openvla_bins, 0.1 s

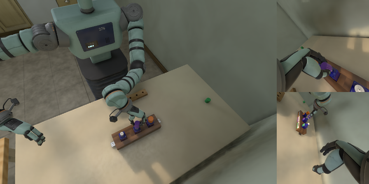R -393 184 493, 13 81 57, 94 9 -33, 45, tips 13 10 105, 21 67 105, 5 68 105. L -5 152 618, -4 75 66, -100 1 -6, 19, tips 13 -23 104, 20 -53 105, 6 -54 104. Base. Camera 724, 1 -55 -83

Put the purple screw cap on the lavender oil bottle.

128 128 128 128 128 128 142 128 128 128 128 128 128 128 128 128 128 128 130 128 128 128 11 128 128 128 128 128 128 128 128 128 128 128 128
